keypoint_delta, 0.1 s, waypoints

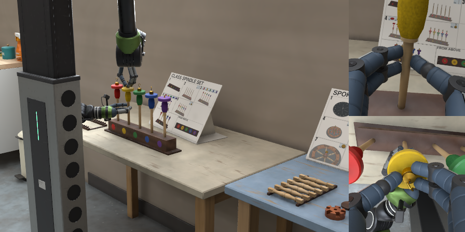R -225 477 2334, 3 100 -3, 79 -4 -62, 12, tips 0 -14 144, 12 14 145, -12 16 146. L -228 594 2329, 75 -1 67, 67 0 -75, 7, tips 0 12 145, 12 -12 146, -12 -12 146. Base. Camera 740, 0 26 96, 100 0 0

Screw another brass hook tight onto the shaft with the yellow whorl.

R499499496498500482502501530t500500500i500500500m500500500 L482501525525500456541500451t500489495i500509497m500511495 B500500500
